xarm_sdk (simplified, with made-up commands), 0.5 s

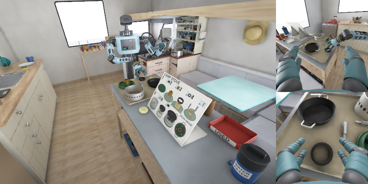R 629 88 56, 62 36 -69, 50 -87 0, 86, tips 19 -51 131, 19 51 131, -19 51 131, -19 -51 131. L 410 343 273, 74 -62 -24, -65 -76 -6, 112, tips 19 66 131, 19 -66 131, -19 -66 131, -19 66 131. Base. Camera 1960 -121 637, -86 10 -51, 15 99 -6
right.set_servo_cartesian([628.5, 88.2, 56.4, 179.8, -46.0, 30.0])
right.set_gripper_position(652)
right.move_thumb(18.6, -50.9, 131.0)
right.move_index(18.6, 51.0, 131.0)
right.move_middle(-18.6, 51.4, 130.9)
right.move_ring(-18.6, -51.4, 131.1)
left.set_servo_cartesian([409.7, 342.8, 273.3, -166.3, -76.0, -54.1])
left.set_gripper_position(850)
left.move_thumb(18.6, 66.1, 131.0)
left.move_index(18.6, -66.2, 131.0)
left.move_middle(-18.6, -66.2, 131.0)
left.move_ring(-18.6, 66.2, 131.0)
base.move(0.0, 0.0, 0.0)

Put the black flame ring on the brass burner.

right.set_servo_cartesian([629.4, 89.1, 42.0, 179.8, -46.0, 30.0])
right.set_gripper_position(654)
right.move_thumb(18.6, -50.6, 131.0)
right.move_index(18.6, 50.6, 131.0)
right.move_middle(-18.6, 51.4, 131.0)
right.move_ring(-18.6, -50.9, 131.1)
left.set_servo_cartesian([409.7, 342.7, 273.3, -166.0, -76.0, -54.4])
